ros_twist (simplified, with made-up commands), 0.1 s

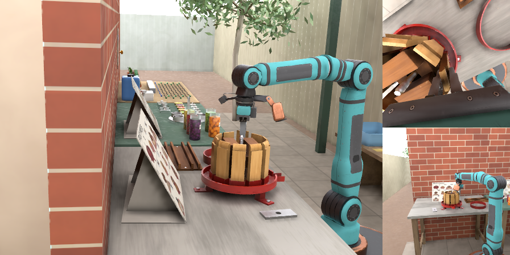R 606 157 176, 0 0 -100, -38 -93 0, 15. Camera 1168 1720 594, -22 -95 -23, -98 22 4

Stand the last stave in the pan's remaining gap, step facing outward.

twist: {linear: {x: 0.001, y: 0.000, z: -0.014}, angular: {x: 0.00, y: 0.00, z: 0.00}}
gripper: {position: 0.000}
